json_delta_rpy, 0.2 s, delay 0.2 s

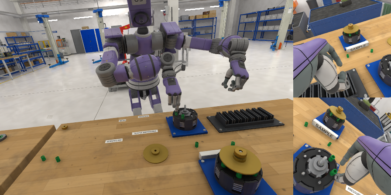R 499 25 111, 3 -2 -100, 98 -17 3, 13, tips 15 27 124, 15 67 126, 7 43 74, -10 40 66. L 539 260 167, -7 -37 -93, -98 18 0, 7, tips 18 -31 106, 18 -63 108, 6 -43 74, -10 -40 66. Base. Camera 1045 -217 440, -89 18 -41, 24 97 -9

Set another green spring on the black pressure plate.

{"right": {"position": {"x": 1.9, "y": -44.6, "z": -3.4}, "rotation": {"roll": -0.1, "pitch": 0.3, "yaw": 1.3}, "grip": 0.15}}
